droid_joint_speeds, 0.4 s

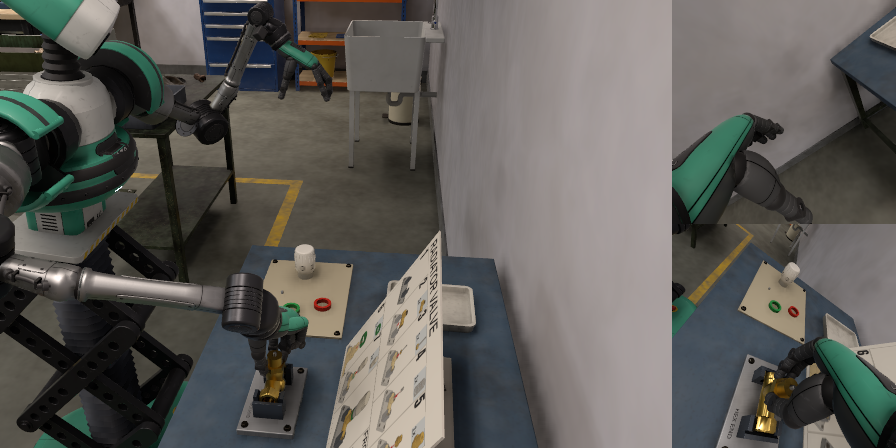R joints 92 70 -102 86 -53 61 104, 482 -323 77, -1 0 -100, 22 98 0, 20, tips 23 29 123, 24 62 124, 6 66 125, -10 43 56, -22 42 51. L joints 31 47 25 118 54 -115 5, 421 423 299, 0 0 -100, -100 0 0, 96, tips 15 12 123, 21 -106 124, 4 -106 125, -13 -107 122, -28 -104 102. Torso joints 273. Base. Camera 666 -1028 726, -10 87 -48, 99 11 0

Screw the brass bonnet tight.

[0.00, -0.01, 0.00, -0.02, 0.01, 0.02, -0.01, 0.69, -0.014, -0.025, 0.002, 0.002, 0.017, 0.003, 0.001, 0.019, 0.004, 0.000, 0.000, 0.000, 0.000, 0.000, 0.000, 0.00, 0.00, -0.01, -0.01, 0.00, 0.01, 0.00, 0.00, 0.000, 0.000, 0.000, 0.000, 0.000, 0.000, 0.000, 0.000, 0.000, 0.000, 0.000, 0.000, 0.000, 0.000, 0.000, 0.000, 0.000, 0.000, 0.000]
